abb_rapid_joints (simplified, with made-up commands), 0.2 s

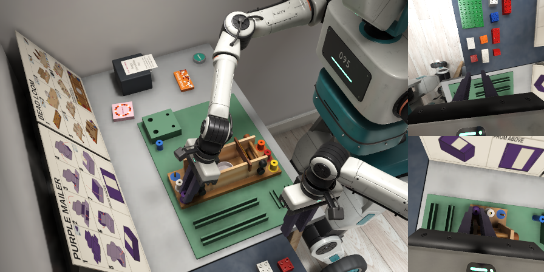R joints 92 -3 -110 62 -97 64 -114, 595 49 50, 34 3 -94, 7 -100 0, 20. L joints 117 68 -111 126 -87 83 -30, 395 286 157, 14 1 -99, 99 6 14, 31. Torso joints 323. Base. Camera 758 681 1114, -20 -60 -78, -95 32 0
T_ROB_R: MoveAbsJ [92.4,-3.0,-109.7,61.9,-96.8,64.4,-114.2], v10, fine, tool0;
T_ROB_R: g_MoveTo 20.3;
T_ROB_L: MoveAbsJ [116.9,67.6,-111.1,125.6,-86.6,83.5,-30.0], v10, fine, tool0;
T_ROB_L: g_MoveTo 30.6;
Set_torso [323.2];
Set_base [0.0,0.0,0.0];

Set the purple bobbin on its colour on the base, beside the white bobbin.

T_ROB_R: MoveAbsJ [92.2,-3.1,-109.8,61.8,-96.9,64.3,-114.2], v10, fine, tool0;
T_ROB_R: g_MoveTo 9.2;
T_ROB_L: MoveAbsJ [116.9,67.5,-111.1,125.5,-86.6,83.5,-30.0], v10, fine, tool0;
